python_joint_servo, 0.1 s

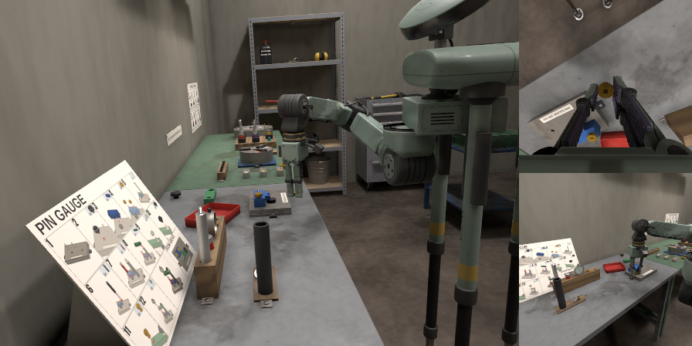R joints 75 103 -64 133 -62 99 -98, 535 -23 103, 0 1 -100, 32 95 1, 24. Torso joints 609. Base. Camera 448 1100 446, 17 -95 -25, -99 -16 -7
arm.servo_j([1.300, 1.798, -1.114, 2.313, -1.083, 1.728, -1.710])
arm.gripper.move(0.024)
torso.move(0.609)
base.move(0.000, 0.000, 0.000)

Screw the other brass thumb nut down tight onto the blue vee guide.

arm.servo_j([1.341, 1.806, -1.177, 2.157, -1.149, 1.753, -2.184])
arm.gripper.move(0.014)
